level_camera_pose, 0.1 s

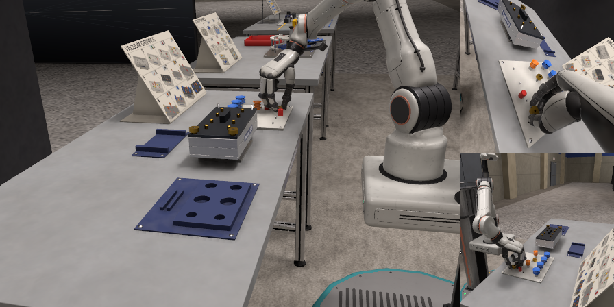R 156 446 1589, 1 100 0, -90 1 -43, 18, tips 22 46 177, 34 86 179, 9 85 178, -14 57 93, -30 55 84. Base. Camera 468, -1 37 93, 100 4 0
R539611647501600500410501457018t500500500i500500500m500500500r500500500l500500500 B500500500

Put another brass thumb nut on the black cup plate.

R539611647500600500410500457002t501515496i499493498m500495498r500500496l501500496
